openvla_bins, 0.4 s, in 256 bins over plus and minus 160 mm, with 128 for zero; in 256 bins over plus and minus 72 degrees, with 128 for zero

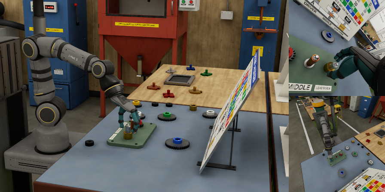R -56 106 1382, -2 96 29, 77 20 -61, 43, tips 13 11 105, 20 67 105, 6 67 105. Base. Camera 558, 1 -96 -29

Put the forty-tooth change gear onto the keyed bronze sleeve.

191 116 108 128 114 124 143 128 128 128 128 128 128 128 128 128 128 128 128
